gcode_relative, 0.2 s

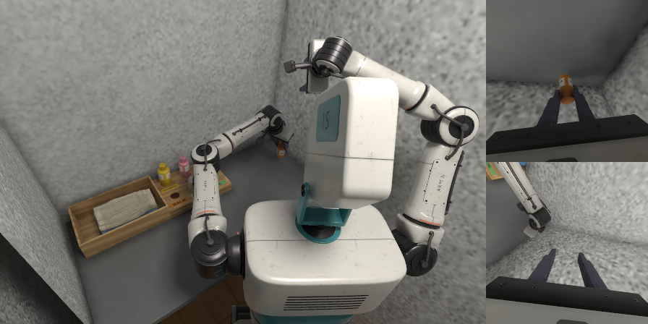R 512 -33 1297, 82 -3 -58, 58 -1 82, 57. L 665 -36 912, 42 -33 -85, 63 78 1, 32. Base. Camera -302 205 1666, 75 -6 -66, -4 -100 4

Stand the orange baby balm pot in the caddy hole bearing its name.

T2 G91 G1 X-21.7 Y24.2 Z8.5 A0.2 B0.1 C5.0 S29.5
